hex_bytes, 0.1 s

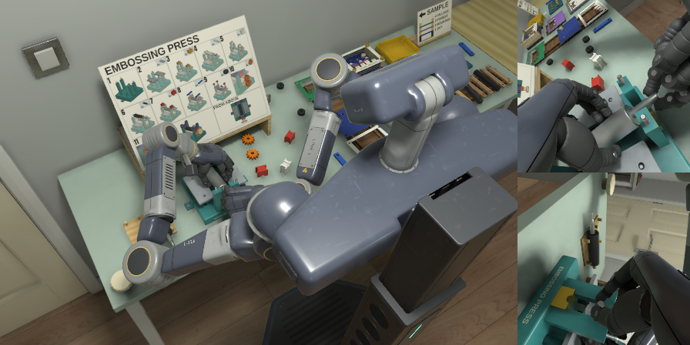R -77 1020 660, -43 57 70, -85 0 -52, 0, tips 15 36 124, 16 56 126, 6 44 66, -10 41 59, -21 41 53. L -117 1036 731, 5 99 -9, -87 0 -50, 37, tips 15 -20 124, 24 -72 125, 7 -72 125, -10 -41 60, -22 -41 53. Base. Camera 1124, 0 81 59, 100 0 0

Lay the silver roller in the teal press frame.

800800800800800800FFF8008008008008008008008008008008008008008008008008008008008008009CE80080080080080080080080080080180181180781080F800800800
